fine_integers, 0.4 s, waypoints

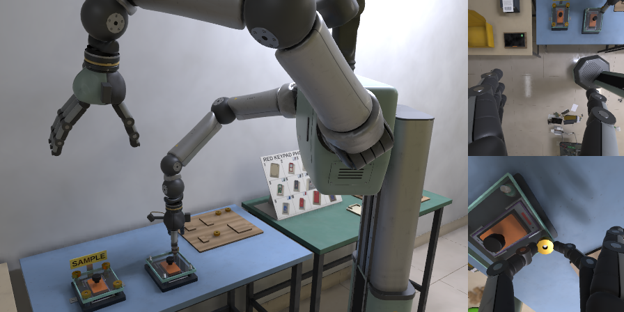R 525 -289 844, 0 -1 -100, 8 -100 1, 22, tips 0 -22 145, 23 95 135, 0 18 146, -23 96 135. L 592 258 1387, 20 -17 -97, -87 -49 -9, 126, tips 0 76 145, 23 -74 147, 0 -74 147, -23 -74 147. Base. Camera 337 1012 1588, -2 -96 -29, -100 1 1
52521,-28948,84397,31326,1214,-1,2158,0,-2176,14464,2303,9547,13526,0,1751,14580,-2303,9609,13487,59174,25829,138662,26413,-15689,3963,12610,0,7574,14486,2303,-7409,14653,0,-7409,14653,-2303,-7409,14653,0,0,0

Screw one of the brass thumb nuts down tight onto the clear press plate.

52512,-28989,84415,31112,-3925,-39,658,0,-1367,14188,2303,8993,13974,0,650,14217,-2303,8985,13980,59107,25750,138709,26415,-15693,3981,12610,0,7574,14486,2303,-7409,14653,0,-7409,14653,-2303,-7409,14653,-36,-9,-1
